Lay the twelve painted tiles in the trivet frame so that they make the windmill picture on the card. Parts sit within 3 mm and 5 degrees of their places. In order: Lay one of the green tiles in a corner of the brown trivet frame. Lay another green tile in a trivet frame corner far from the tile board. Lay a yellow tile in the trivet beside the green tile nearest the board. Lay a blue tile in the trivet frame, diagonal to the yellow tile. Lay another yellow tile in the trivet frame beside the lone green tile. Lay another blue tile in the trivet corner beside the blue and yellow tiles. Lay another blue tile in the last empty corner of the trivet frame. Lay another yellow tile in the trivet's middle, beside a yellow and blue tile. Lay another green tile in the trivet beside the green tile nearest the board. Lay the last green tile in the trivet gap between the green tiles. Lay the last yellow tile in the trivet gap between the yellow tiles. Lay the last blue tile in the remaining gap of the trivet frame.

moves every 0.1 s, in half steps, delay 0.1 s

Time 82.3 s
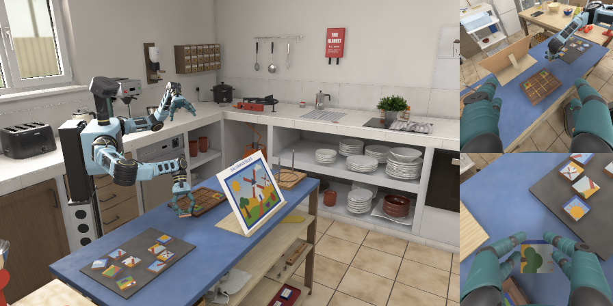C519 R444690606512583446401504485023t519478629i519518629m481533631r481467631e396629575 L434603722529558424404513474112t519566631i519434631m481434631r481566631e378630792

R493500585495552498500e574502582
R493502585495552498500e570490587
R493502585495550498500e565480590
R493504585495550498500e560474593
R493504585495550498500e551478593
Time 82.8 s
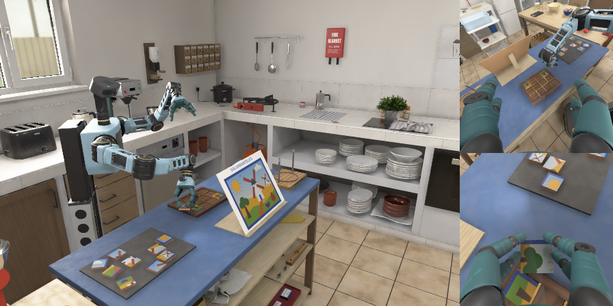C519 R442691622492581442402505520023t519478629i519518629m481533631r481467631e410627592 L434603722529558424404514474112t519566631i519434631m481434631r481566631e378630792

R494506586496550500500e545478596
R495510584496550500500e539478597
R494514579496546500500e530486593
R495514567496542500500e523488581
R495516551497532499500e516494565
